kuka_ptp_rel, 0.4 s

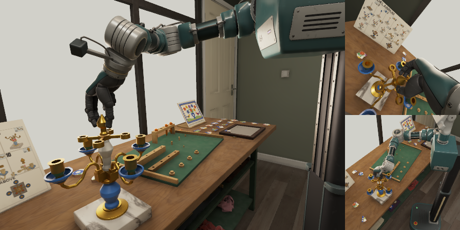R joints 81 5 -98 93 47 -98 114, 524 108 293, 0 0 -100, 90 -43 0, 30, tips 13 24 125, 23 69 125, 6 69 125, -10 42 56, -22 42 51. Torso joints 891. Base. Camera 248 553 399, 19 -96 -19, -98 -18 -4

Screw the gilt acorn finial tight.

PTP_REL {A1 0.10, A2 0.42, A3 -0.14, A4 0.54, A5 -0.24, A6 0.73, A7 -0.86}
GRIP(37.0)
SET_thumb({thumb_x 0.5, thumb_y -1.6, thumb_z 0.0})
SET_index({index_x 0.0, index_y 1.2, index_z 0.0})
SET_middle({middle_x 0.0, middle_y 1.3, middle_z 0.0})
SET_ring({ring_x 0.6, ring_y -1.5, ring_z 7.5})
SET_little({little_x 0.2, little_y -1.3, little_z 5.5})
